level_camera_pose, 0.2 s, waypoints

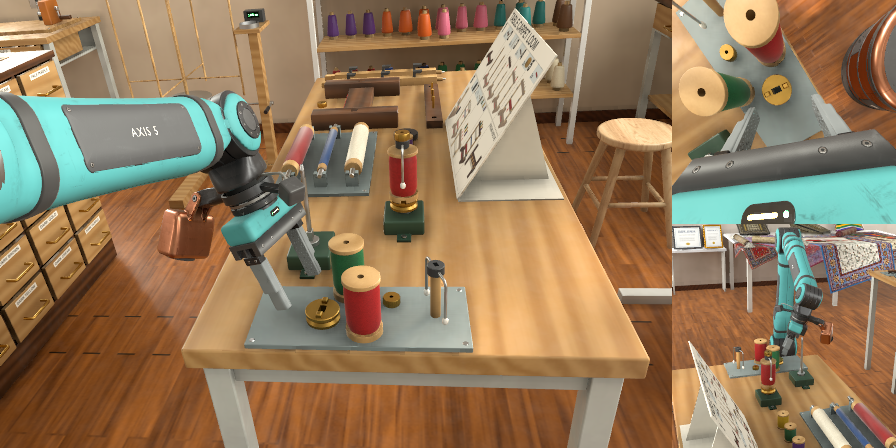R -90 444 615, 33 93 -17, -45 0 -89, 72. Camera 512, -4 50 86, 100 8 0
R477611404533593483455500411072

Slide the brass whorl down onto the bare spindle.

R479611403534594490472500404072
